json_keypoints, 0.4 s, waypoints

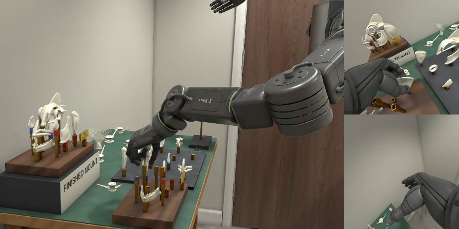R 427 -404 497, 72 45 -53, 47 -88 -11, 81, tips 13 -10 103, 18 89 104, 3 90 105, -11 90 102, -24 88 86. L 539 210 86, 3 -29 -96, -100 -7 -2, 20, tips 13 -24 105, 20 -56 106, 5 -56 106, -8 -34 54, -18 -33 48. Base. Camera 306 1133 424, 17 -96 -22, -98 -19 3
{"right": {"points": [340.2, -458.8, 560.4, 402.9, -360.2, 503.2, 450.2, -448.3, 491.7], "thumb": [12.5, -10.4, 103.3], "index": [17.8, 89.0, 104.3], "middle": [3.3, 89.6, 105.3], "ring": [-10.6, 89.9, 102.2], "little": [-23.6, 87.9, 85.8]}, "left": {"points": [534.9, 245.8, 200.6, 519.3, 209.2, 85.7, 558.8, 211.8, 86.3], "thumb": [12.5, -23.6, 104.7], "index": [20.2, -55.8, 105.8], "middle": [4.8, -55.7, 105.9], "ring": [-8.4, -33.7, 54.0], "little": [-17.8, -32.9, 48.1]}, "base": [0.0, 0.0, 0.000]}

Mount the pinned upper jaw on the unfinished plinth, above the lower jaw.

{"right": {"points": [340.3, -459.3, 560.1, 403.0, -360.7, 503.0, 450.3, -448.7, 491.5]}, "left": {"points": [534.6, 246.3, 204.0, 518.7, 209.7, 89.0, 558.8, 212.3, 89.7], "thumb": [12.6, -22.5, 104.7], "index": [20.2, -56.0, 105.8], "middle": [4.8, -55.9, 105.9], "ring": [-8.5, -33.7, 54.5], "little": [-17.4, -32.5, 48.5]}, "base": [-0.3, 0.1, 0.000]}
